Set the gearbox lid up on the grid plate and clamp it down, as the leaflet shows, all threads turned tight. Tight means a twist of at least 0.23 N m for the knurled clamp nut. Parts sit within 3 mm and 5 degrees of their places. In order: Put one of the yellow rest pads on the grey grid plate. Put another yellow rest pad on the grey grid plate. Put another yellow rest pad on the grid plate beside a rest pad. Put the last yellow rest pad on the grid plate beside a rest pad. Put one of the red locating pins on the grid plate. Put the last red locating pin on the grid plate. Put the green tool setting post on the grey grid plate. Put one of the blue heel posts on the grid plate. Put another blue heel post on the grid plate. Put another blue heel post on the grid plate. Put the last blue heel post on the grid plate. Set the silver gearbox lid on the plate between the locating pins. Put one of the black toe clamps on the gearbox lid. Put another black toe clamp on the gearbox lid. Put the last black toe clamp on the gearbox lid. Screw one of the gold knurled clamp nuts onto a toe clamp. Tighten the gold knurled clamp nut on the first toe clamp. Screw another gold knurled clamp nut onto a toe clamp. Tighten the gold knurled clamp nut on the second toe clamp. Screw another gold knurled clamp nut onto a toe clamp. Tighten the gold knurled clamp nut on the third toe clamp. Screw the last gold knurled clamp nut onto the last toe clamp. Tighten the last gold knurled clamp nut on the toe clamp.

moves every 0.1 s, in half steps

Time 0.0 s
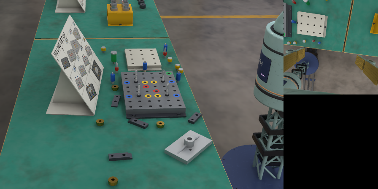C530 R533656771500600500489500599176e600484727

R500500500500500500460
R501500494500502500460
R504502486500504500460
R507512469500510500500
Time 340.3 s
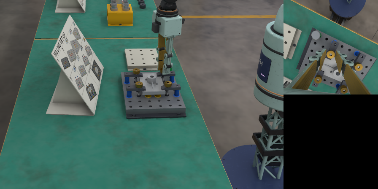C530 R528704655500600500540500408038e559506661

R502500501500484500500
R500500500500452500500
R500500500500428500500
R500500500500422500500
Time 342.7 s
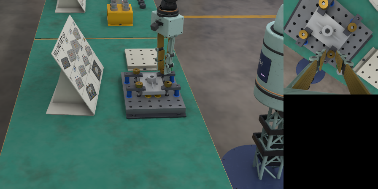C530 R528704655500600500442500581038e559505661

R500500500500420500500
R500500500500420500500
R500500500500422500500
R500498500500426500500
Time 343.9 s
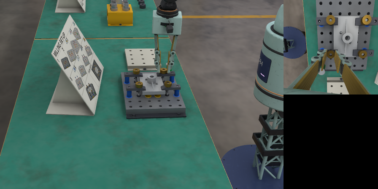C530 R528703655500600500400500503028e559505661

R500502500500532500500
R500502500500564500500
R500504500500578500500
R502506501500580500500
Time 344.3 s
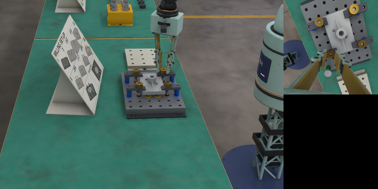C530 R528704655500600500409500542028e559505661

R502506501500580500500
R502506501500580500500
R500506500500580500500
R500506500500580500500
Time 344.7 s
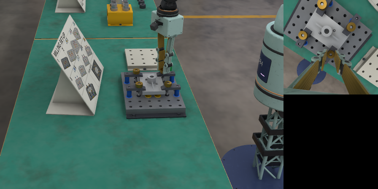C530 R528704655500600500450500587028e559505661

R502506501500580500500
R502506501500580500500
R502506501500582500500
R500506500501580498500
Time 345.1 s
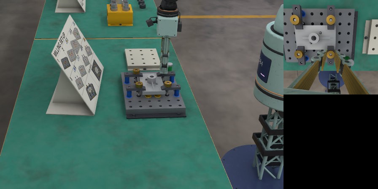C530 R528704655499600500510500599028e559505661

R500506500501580498500
R502506501500582500500
R502506501499582502500
R500506500500582500500
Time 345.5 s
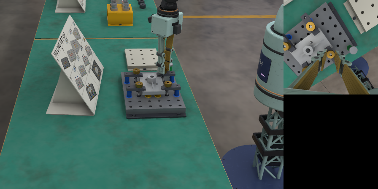C530 R528704655499600500565501576029e559505661

R500506500499584497500
R500504500500582500500
R502504501499582502500
R500504500500584500500
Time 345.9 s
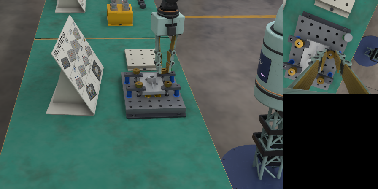C530 R528704655499600500597502524029e559505661

R500502500500584496500
R500502500500582500500
R500502500501582503500
R500502500500582500500
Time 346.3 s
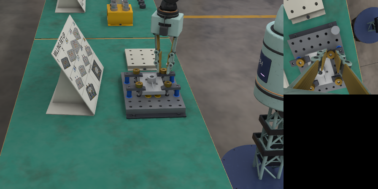C530 R528704655499600500593501463030e559506661

R500502500499582497500
R500500500500582500500
R500500500501582503500
R500500500500566500500
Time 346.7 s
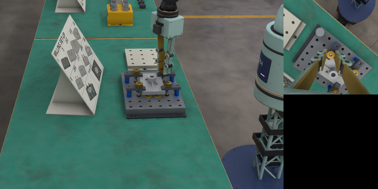C530 R528704655499600500553500415029e559506661

R500500500499534497500
hold
hold
R500500500501502503510
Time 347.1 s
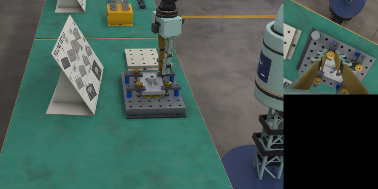C530 R528704656501600500541499409029e559506661

R500500500502500501508
R500500500500500500500
hold
hold
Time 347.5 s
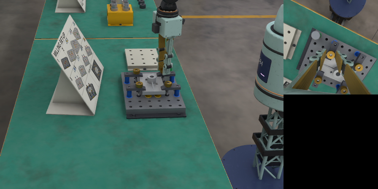C530 R528704656500600500540500409037e559506661

R500490500
R500478500
R504460500500492500500
R509444501500484500533
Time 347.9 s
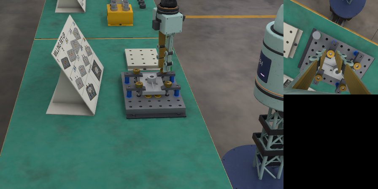C530 R529700655500600500543500410037e563502662

R515434502500472500500
R520432505500462500500
R522434506501456498500
R523436504501454498500
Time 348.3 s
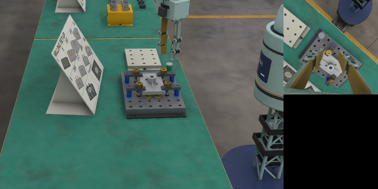C530 R533685656499600500565500424064e577490664

R521446503501458498500
R519458504501464498500
R512474503499474497500
R507488500499486497500
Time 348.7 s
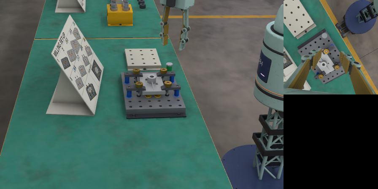C530 R537675657499600500584501445070e587483666

R502498501501494498500
R502500501501498498500
hold
R500500500
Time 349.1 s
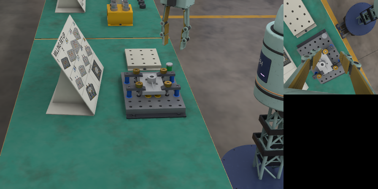C530 R537674657500600500585500447070e588483666

hold
hold
hold
hold
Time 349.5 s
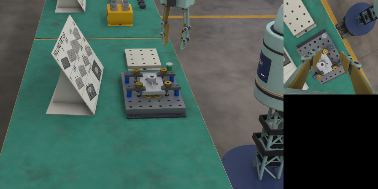C530 R537674657500600500585500447070e588483666

hold
hold
hold
hold
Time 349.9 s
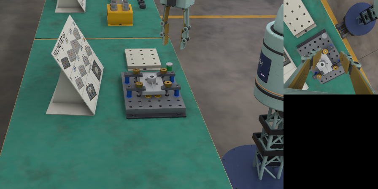C530 R537674657500600500585500447070e588483666

done
